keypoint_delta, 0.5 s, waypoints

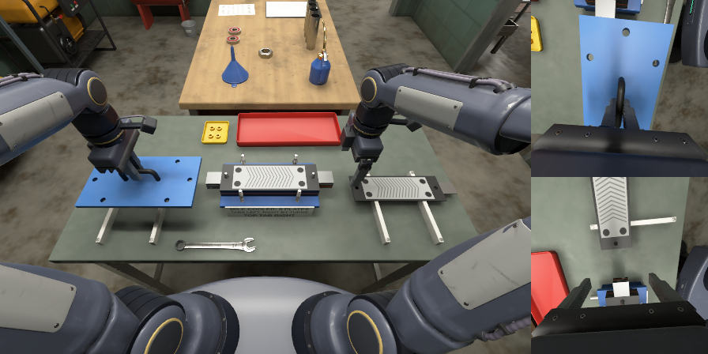R 217 481 376, 0 100 -1, 0 -1 -100, 104. L -306 460 333, 1 100 0, 0 0 -100, 11. Base. Head 0 55. Camera 1453, 0 82 57, 100 0 0

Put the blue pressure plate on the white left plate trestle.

R500500500 L438588493498500511498500488 B500500500
